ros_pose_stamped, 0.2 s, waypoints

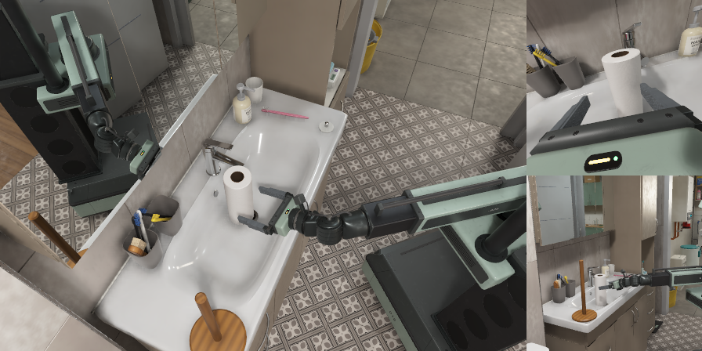R 328 772 914, 75 59 -30, 62 -78 0, 110. Camera -261 956 1953, 54 -20 -82, -36 -93 -1
pose: {position: {x: 0.3276, y: 0.7717, z: 0.9140}, orientation: {x: -0.760, y: -0.264, z: -0.560, w: 0.195}}
gripper: {position: 0.1100}

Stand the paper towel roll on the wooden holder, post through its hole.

pose: {position: {x: 0.3364, y: 0.7833, z: 0.9140}, orientation: {x: -0.799, y: -0.096, z: -0.590, w: 0.070}}
